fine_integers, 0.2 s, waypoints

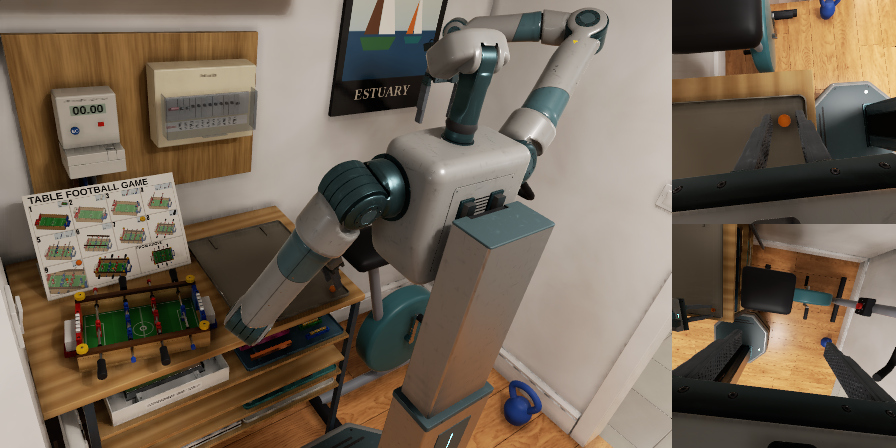R 462 -388 1376, 0 0 -100, 0 -100 0, 128. L 388 -23 889, 3 -42 -91, -100 -8 0, 36. Base. Camera -569 806 1903, 65 -54 -53, -57 -81 14
46155,-38825,137610,-31391,-9,35,12800,38786,-2298,88939,20679,-19045,4534,3647,0,0,0

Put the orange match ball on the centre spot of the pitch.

46149,-38805,137617,-31401,-9,19,12800,38909,-2456,86876,20859,-18905,4530,3647,-21,-1,-3
